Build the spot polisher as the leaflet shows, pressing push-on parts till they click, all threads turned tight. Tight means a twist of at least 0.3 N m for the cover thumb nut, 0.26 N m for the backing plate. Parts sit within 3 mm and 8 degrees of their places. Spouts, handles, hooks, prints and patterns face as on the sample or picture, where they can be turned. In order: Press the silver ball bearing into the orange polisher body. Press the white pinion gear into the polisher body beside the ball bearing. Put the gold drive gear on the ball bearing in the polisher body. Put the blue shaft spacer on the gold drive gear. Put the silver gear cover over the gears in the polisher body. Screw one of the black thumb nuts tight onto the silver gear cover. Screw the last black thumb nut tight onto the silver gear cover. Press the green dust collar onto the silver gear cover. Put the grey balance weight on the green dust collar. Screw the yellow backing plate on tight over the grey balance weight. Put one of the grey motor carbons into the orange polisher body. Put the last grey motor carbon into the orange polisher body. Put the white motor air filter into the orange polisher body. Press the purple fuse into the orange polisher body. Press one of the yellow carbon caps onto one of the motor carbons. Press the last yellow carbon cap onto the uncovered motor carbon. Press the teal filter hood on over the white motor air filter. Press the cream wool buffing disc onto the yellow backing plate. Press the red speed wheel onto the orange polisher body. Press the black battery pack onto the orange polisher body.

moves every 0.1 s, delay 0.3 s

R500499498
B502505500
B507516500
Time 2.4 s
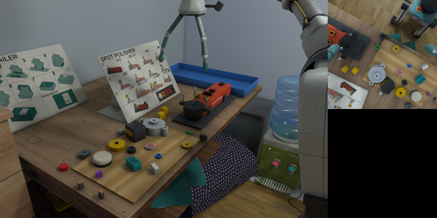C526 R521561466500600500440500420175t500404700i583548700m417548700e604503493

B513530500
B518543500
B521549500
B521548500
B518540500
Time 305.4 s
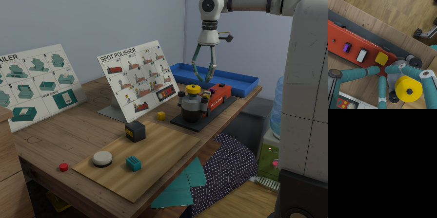C526 R541592511500600500438500422016t500486700i512507699m488507700e624517477

R443520491500511500500
R446527491500511501500
R450533491501510501500
R456539492501509501500
R463545494501508500500e461515500
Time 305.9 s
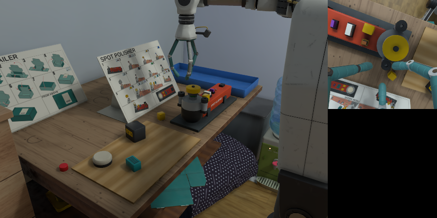C526 R516591508501600499425500433043t500472700i524514700m476514700e598516483

R474551495500507500500e471518498
R485552497500505501500
R494547498
R499537498501501501500
R500522498
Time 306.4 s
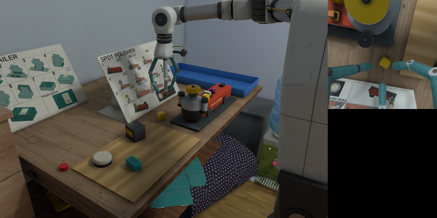C526 R499608506501600499418501443043t500472700i524514700m476514700e584520483

hold
hold
hold
R500499499
R500500499
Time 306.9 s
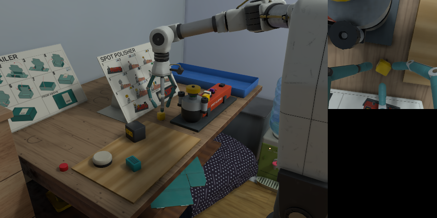C526 R498623506500600500417500445043t500472700i524514700m476514700e581527483

R500507499
R500514499500501500500
R500518499
R499517499t500503500i498498500m503498500
R500511498t500505500i496497500m505497500
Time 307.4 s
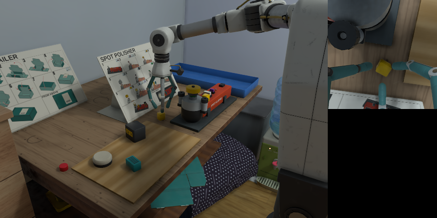C526 R498626506500600500416500445043t500472700i524514700m476514700e580528483

R500505498t500505500i496497500
Rt500505500i496498500m505497500
Rt500505500i495498500m505497500
Rt500505500i496498500m505497500
Rt500505500i500501500m501500500
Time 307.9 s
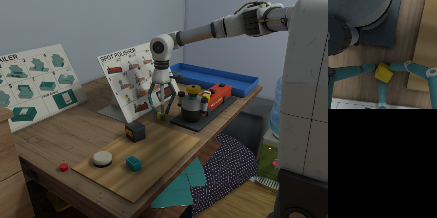C526 R498631506500600500416500446033t500477700i520511699m481511700e579530482

Rt500505500i500501500
R500497499t500502499i495498498m505498498
R500488499t500504498i488493496m512493496
R501476499t500505498
R502460499500498500500
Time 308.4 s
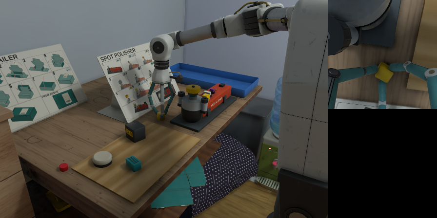C526 R497631506500600500416500446026t500484700i519511700m483510700e579530482

R504448499500496500500i490496497m510496497
R509441501500494500500
R515439503500492500500
R524441506500490500500e524477502
R532445509500489499500
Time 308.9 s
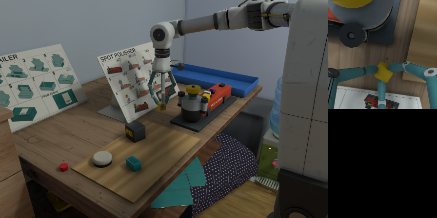C526 R498617506500600500418500443023t500484699i518509699m484508699e582525483

R541452511500488499500
R547458513500488499500
R552467515500488500500
R554476516500488500500
R554493516500489500500
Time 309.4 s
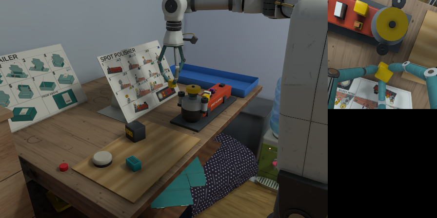C526 R511593510500600500428500431023t500484699i518509699m484508699e595516483

R549512514500490499500
R534532509500493499500
R518544504500496499500
R506543500500498499500i489497497m511496497
R502534499500499500500
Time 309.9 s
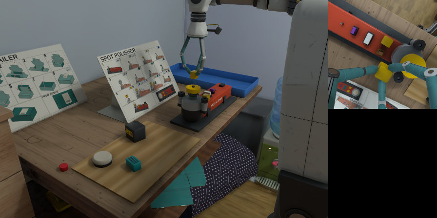C526 R534589517500600500441500420023t500484699i518509699m484508699e614515480

R500519498
hold
hold
hold
hold
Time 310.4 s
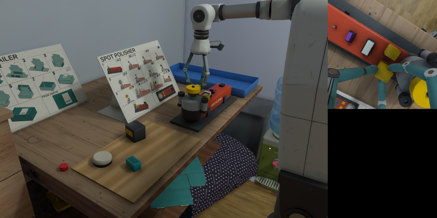C526 R537604518500600500443500418023t500484699i517510699m484509700e617520480

R501500499
R502502499500499500500
R502504499
R501505499m512497496
R500505499e497499501
R500505499
R500504499
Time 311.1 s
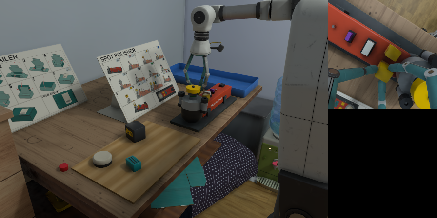C526 R537605518500600500443500418023t500484699i517510699m484509700e617520479

R500504498
R500505498
R500505498
hold
hold
